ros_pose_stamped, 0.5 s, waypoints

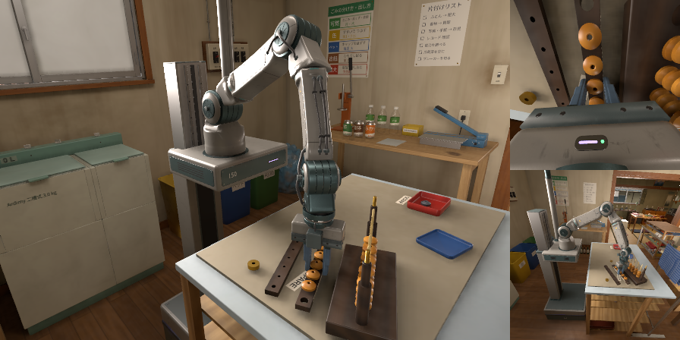R 563 -156 33, 0 0 -100, 93 38 0, 29. Base. Camera 901 -669 489, -68 66 -33, 70 71 -4
pose: {position: {x: 0.5633, y: -0.1557, z: 0.0330}, orientation: {x: -0.559, y: -0.829, z: 0.001, w: 0.001}}
gripper: {position: 0.0295}
base: {forward: 0.0000, left: 0.0000, turn_left: 0.000}

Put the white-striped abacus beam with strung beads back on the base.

pose: {position: {x: 0.6302, y: -0.1516, z: 0.2224}, orientation: {x: -0.559, y: -0.830, z: 0.001, w: 0.001}}
gripper: {position: 0.0107}
